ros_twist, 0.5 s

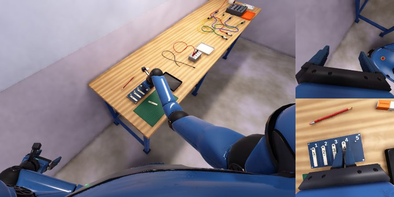R 695 -101 40, 36 28 -89, 61 -79 -1, 11. L 308 472 74, 48 7 -88, -44 -84 -31, 94. Base. Head -11 57. Camera 99 -13 806, 53 -10 -84, -19 -98 0

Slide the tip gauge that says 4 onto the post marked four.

right_twist: {linear: {x: -0.001, y: 0.003, z: -0.018}, angular: {x: 0.00, y: 0.00, z: 0.00}}
right_gripper: {position: 0.000}
left_twist: {linear: {x: 0.000, y: 0.000, z: 0.000}, angular: {x: 0.00, y: 0.00, z: 0.00}}
left_gripper: {position: 0.094}
cmd_vel: {linear: {x: 0.000, y: 0.000}, angular: {z: 0.000}}
head: {pan: 0.00, tilt: 0.00}
